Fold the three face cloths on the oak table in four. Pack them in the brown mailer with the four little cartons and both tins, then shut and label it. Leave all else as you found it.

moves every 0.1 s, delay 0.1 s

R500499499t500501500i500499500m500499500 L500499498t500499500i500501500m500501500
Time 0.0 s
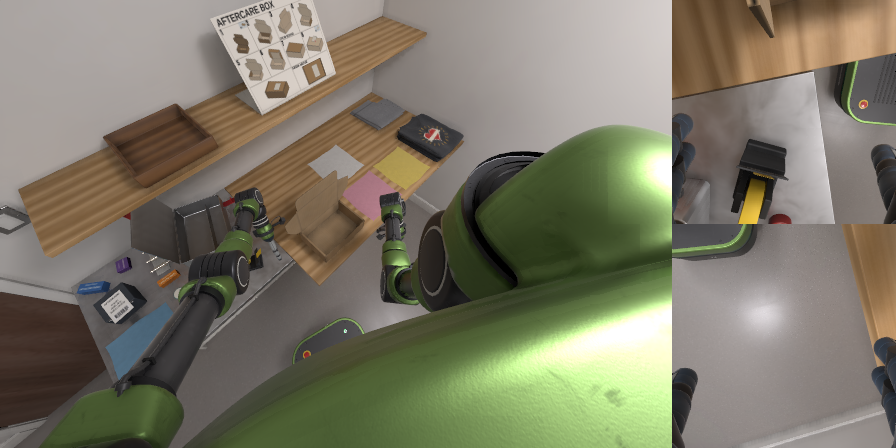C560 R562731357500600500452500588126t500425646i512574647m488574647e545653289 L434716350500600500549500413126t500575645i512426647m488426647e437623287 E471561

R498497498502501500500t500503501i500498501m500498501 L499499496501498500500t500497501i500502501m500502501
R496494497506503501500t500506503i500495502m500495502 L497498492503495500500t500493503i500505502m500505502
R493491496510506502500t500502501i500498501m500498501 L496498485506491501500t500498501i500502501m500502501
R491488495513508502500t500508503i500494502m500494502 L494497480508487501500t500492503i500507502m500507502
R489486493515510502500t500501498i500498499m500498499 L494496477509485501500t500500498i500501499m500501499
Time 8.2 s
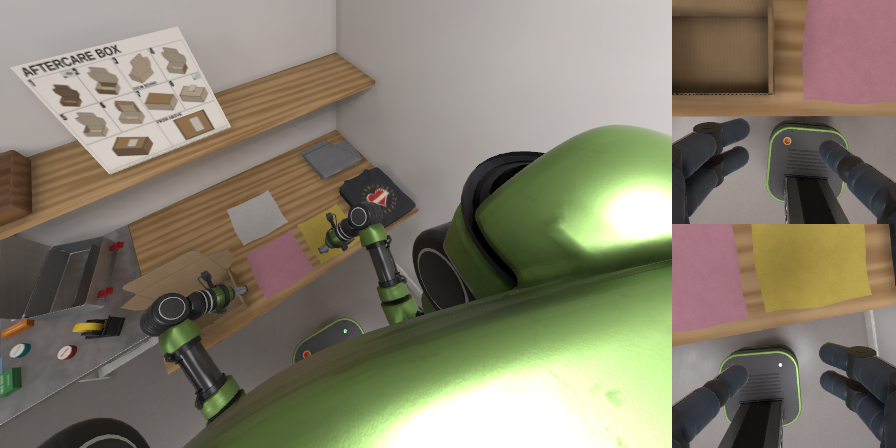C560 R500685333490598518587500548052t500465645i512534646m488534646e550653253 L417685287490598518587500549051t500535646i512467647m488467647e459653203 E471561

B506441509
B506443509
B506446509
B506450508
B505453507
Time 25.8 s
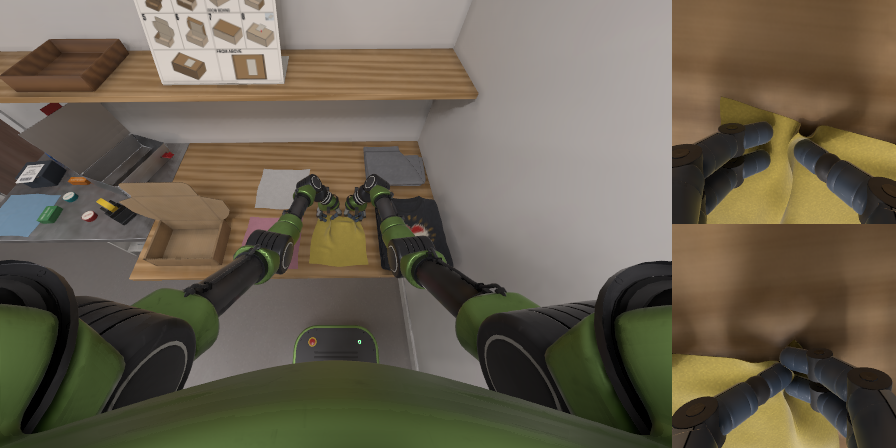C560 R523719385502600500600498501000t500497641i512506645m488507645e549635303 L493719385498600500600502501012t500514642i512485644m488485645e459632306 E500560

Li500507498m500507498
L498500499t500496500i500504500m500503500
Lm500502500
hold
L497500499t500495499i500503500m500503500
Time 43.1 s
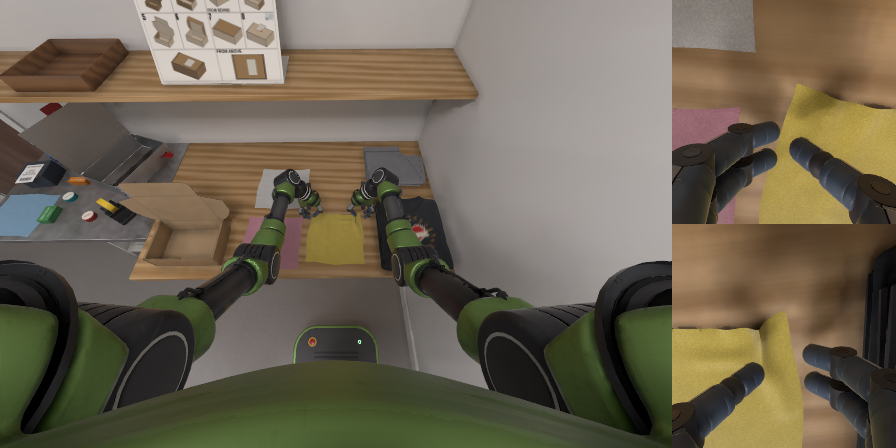C560 R528709384501600501600499500029t500476645i512522647m488522647e552638299 L473712385498600500600502500009t500514646i512487647m488487647e450638300 E500560

hold
hold
R508493497502496499500t500499500i500501500m500501500 L506497496t500502500i500498500m500498500
R517487495504492499500t500497500i500503500m500503500 L514496492t500504500i500496500m500496500
R528480491507488499500 L523495488t500505500i500495500m500496500
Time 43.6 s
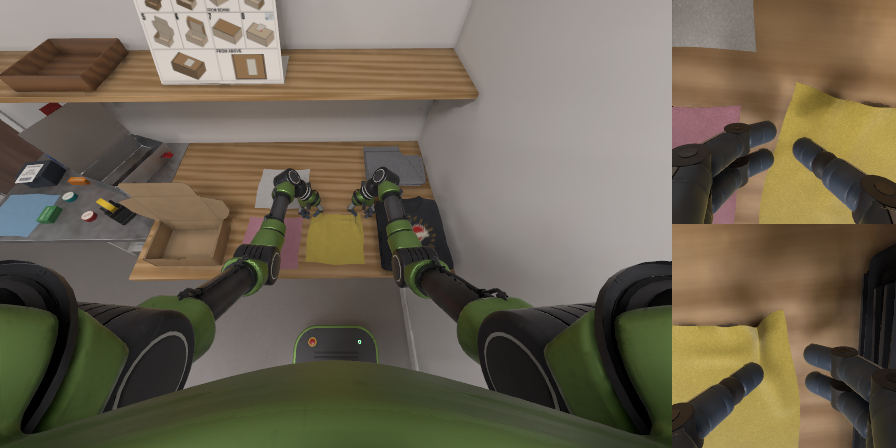C560 R531707383502600502600498504031t500475645i512524647m488523647e553639296 L475711384498600500600502500015t500516646i512485647m488485646e451638298 E500560

R534477489508485499500t500497500i500503500m500503500 L528494485
R537476486509483499500m500502500 L531494485t500505500i500495500m500495500
R536477486509482498500t500497500i500503500m500503500 L532495484
R533479485509482498500 L532497485t500506500i500494500m500494500
R530482485509482498500t500497500i500503500m500503500 L531497484t500503500i500496500m500496500
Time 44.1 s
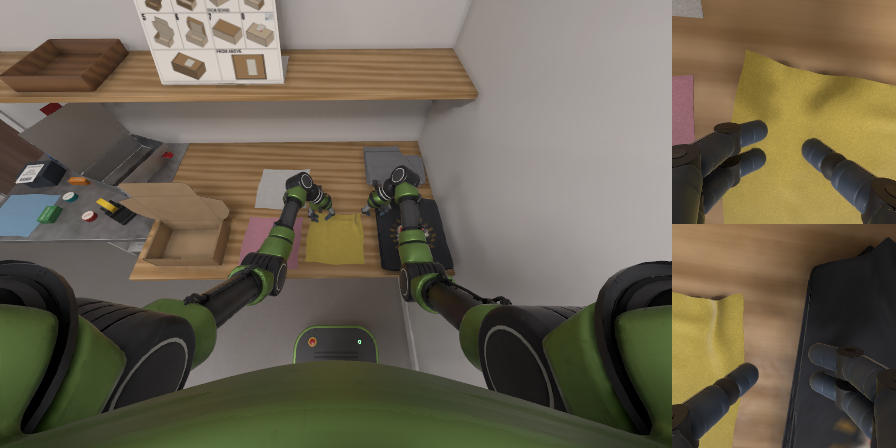C560 R545697379501599517596494528039t500471645i512528647m488527647e558645288 L488709378497600500600503500028t500523646i512478647m488478646e455641293 E500560

R527485484510483497500 L532498484500500499500t500505500i500494500m500494500
R524488483510483496500t500497500i500503500m500503500 L533499484i500496500m500496500
R522490481510484494500t500498500i500502500 L533500484t500505500i500495500m500495500
R521491480511484493500t500498500i500503500m500503500 L534501483
R520492479511485493500i500502500 L534502483t500505500i500496500m500495500
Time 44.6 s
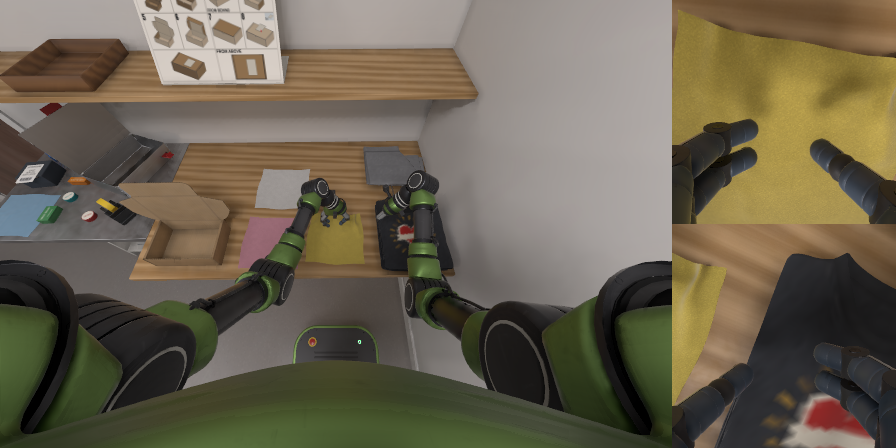C560 R556692372501595532585482550046t500468645i512531647m488531647e560649277 L502709371498600500600502500041t500529646i512471647m488472646e460643289 E500560

R519493479511485493500t500498500i500502500m500502500 L533502483i500497500
R518494478511485493500t500498500 L531503484t500505500i500495500m500495500
R516495477511485493500t500497500i500502500m500502500 L530504485
R514495476511485493500i500502500m500502500 L527508486t500503500i500496500m500497500
R512496476511485493500t500498500i500502500m500502500 L524511487500500500500
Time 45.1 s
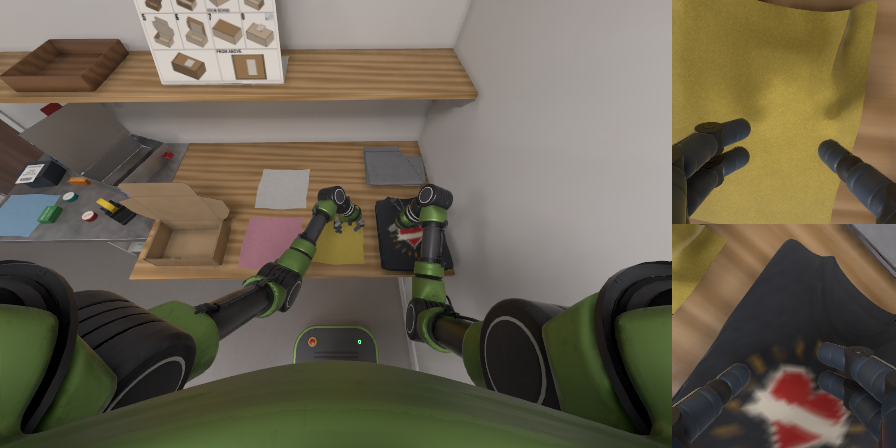C560 R563690364501588547571466562050t500466645i512533647m488533647e560652267 L515711365498600500600502500051t500535646i512467647m488467646e463644287 E500560

R509497478510487494500i500502500 L517514490
R506499483508490495500 L512515493
R503499489m500501500 L506515496
L503513498
R499500498500499499500 L500509499
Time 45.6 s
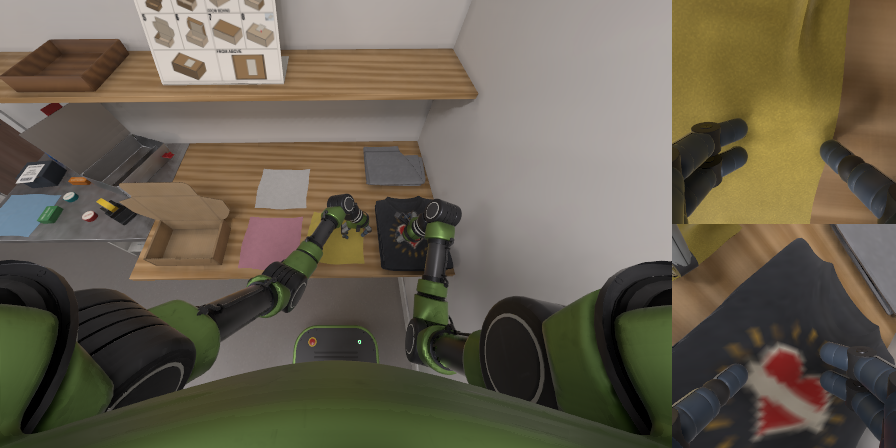C560 R567689357499582557557453567053t500464645i512535647m488534647e558654255 L522717362498600500600502501053t500536646i512465647m488466646e467643287 E500560

L499506499
R499499499
Lt500501500
hold
hold
hold
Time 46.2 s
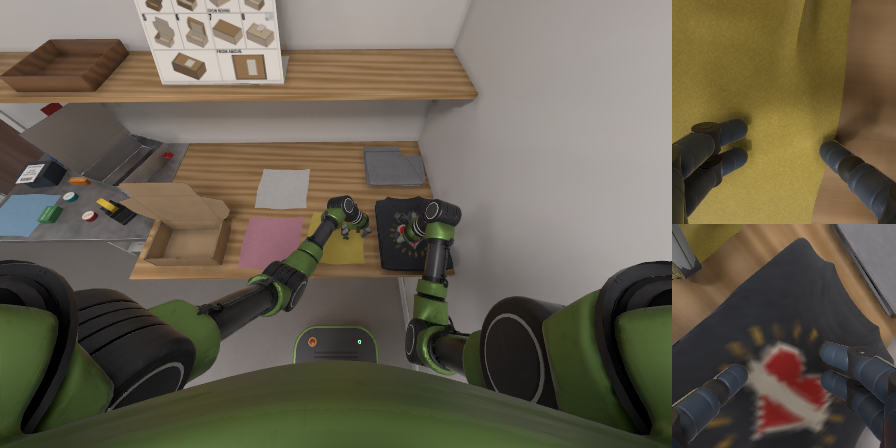C560 R567689357499582557557453568053t500464645i512535647m488535647e558654255 L522719363499600500600501501053t500535645i512465647m488466646e467643288 E500560

Lt500502500
hold
R499500500
Lt500502501
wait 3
Lt500499500i500501500m500501500
L498502499t500495499i500504499m500504499
Lt500497500i500502500m500502500
L497502498t500491499i500507499m500506500
L497502498t500499500i500501500m500501500
L496502498t500492499i500507499m500506499
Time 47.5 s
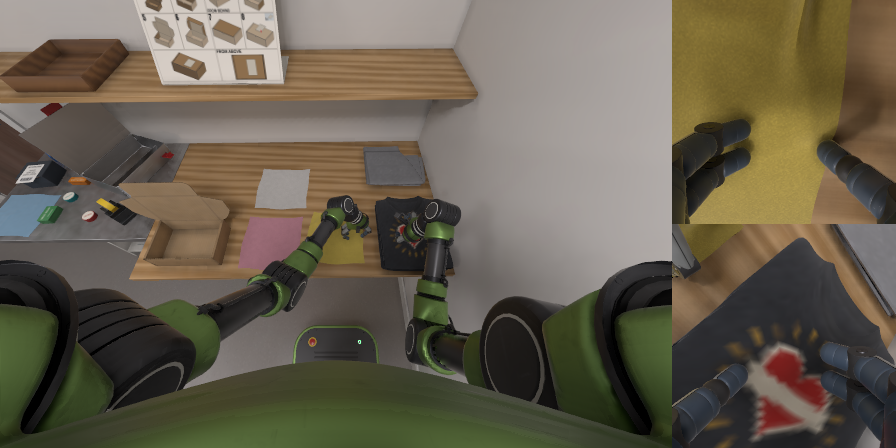C560 R567689357499582557557453568053t500464645i512535647m488535647e558654255 L522719363499600500600501500047t500532645i512468646m488468646e467643288 E500560

Lt500499501i500502500m500502500
Lt500496500i500503500m500503500
L497501498500500502500t500499501i500502501m500501501
L496502498t500496500i500503500m500503500
Lt500489497i500509498m500508498
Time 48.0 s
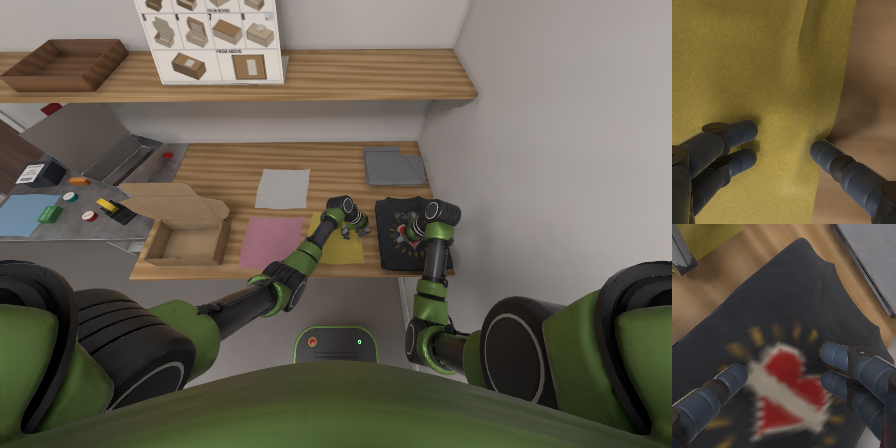C560 R567689357499582557557453568053t500464645i512535647m488535647e558654255 L521719363498600500600502501038t500528645i512473646m488473646e467643287 E500560

Lt500499500i500501500m500501500
L497502498t500496499i500505499m500504499
L497501498t500502502i500501501m500500501
L497501498t500499501i500502500m500502500
Lt500490497i500508498m500508498
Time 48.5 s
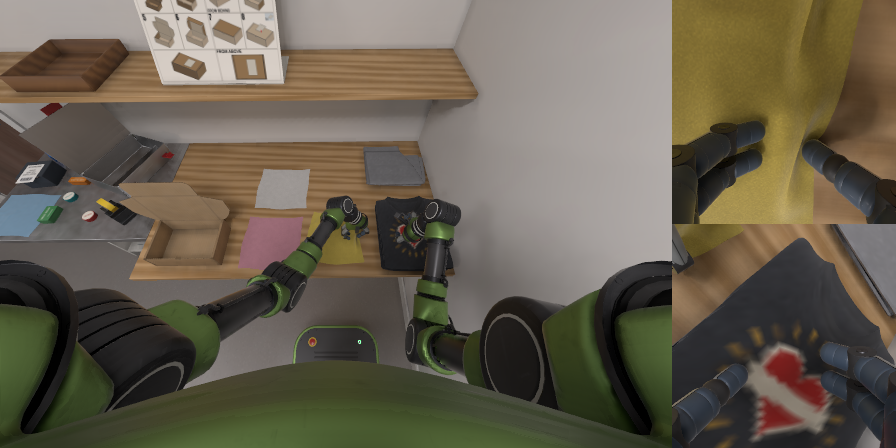C560 R567689357499582557557453568053t500464645i512535647m488535647e558654255 L521719363497600500600503501027t500522644i512479646m488477645e466643287 E500560

Lt500480493i500515495m500516495
L498501499t500501501i500500501m500500501
Lt500499501i500503500m500502500
Lt500513505i500491503m500492503
Lt500510504i500493502m500494502
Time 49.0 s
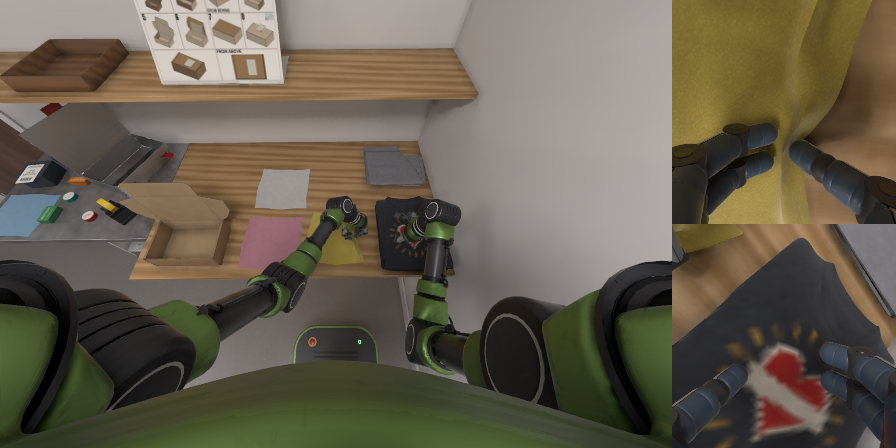C560 R567689357499582557557453568053t500464645i512535647m488535647e558654255 L520719362497600500600503501012t500514642i512486645m488484645e466643287 E500560

Lt500511504m500495502
Lt500509503i500497501
Lt500508502
Lt500508502
hold
hold
